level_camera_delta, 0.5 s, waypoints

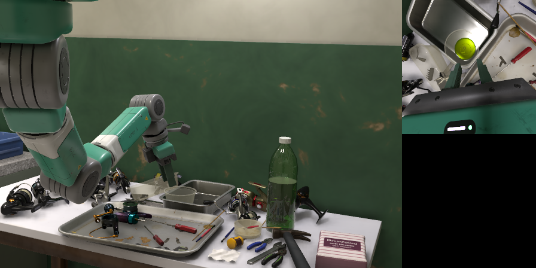R -80 379 1409, 26 94 23, 44 9 -89, 36. Camera 1236, 1 17 99, 100 -3 0

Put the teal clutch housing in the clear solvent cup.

R438508438516570501500
